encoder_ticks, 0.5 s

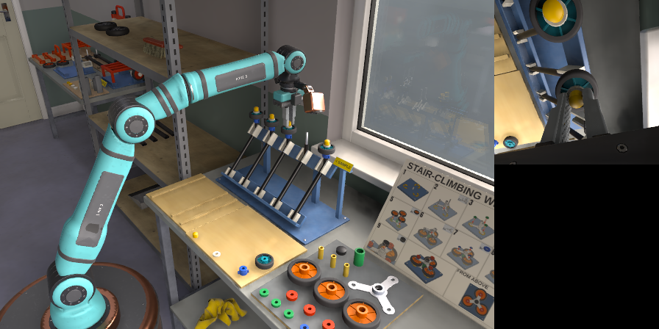R joints -68 23 61 0 96 78, 365 764 283, 0 0 -100, 17 98 0, 16. Base. Camera 1237 -387 924, -60 63 -49, 74 68 -2
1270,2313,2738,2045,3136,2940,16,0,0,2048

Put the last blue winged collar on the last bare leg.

1270,2316,2720,2046,3153,2940,29,0,0,2048
